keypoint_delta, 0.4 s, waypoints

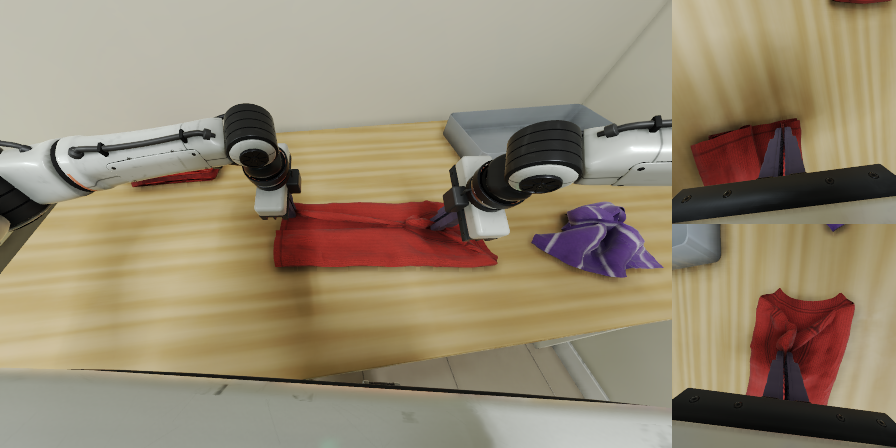R 223 397 304, -1 93 36, 3 36 -93, 4. L -109 411 352, 0 94 33, -1 -33 94, 4. Base. Head 3 53. Camera 436, 0 80 61, 100 0 0

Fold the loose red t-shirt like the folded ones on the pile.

R499505498502501499501498507 L500503497500496508500500500 B500500500 E500499
